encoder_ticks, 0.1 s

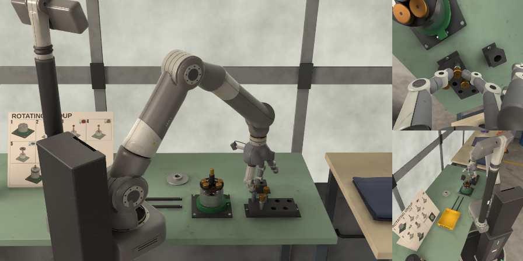R joints 7 28 1 104 -15 56 -38, 593 -59 102, 0 0 -100, 96 28 0, 17, tips 0 -21 175, 30 120 161, 0 19 177, -30 120 161. Torso joints 760. Camera -634 -1078 1088, 61 66 -44, 74 -67 1
2128,2363,2057,3229,1874,2690,1621,17,0,-21,175,30,120,161,0,19,177,-30,120,161,760

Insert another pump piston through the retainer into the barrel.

2122,2330,2055,3222,1861,2739,1621,2,0,-5,169,30,112,167,0,-6,167,-30,112,167,760
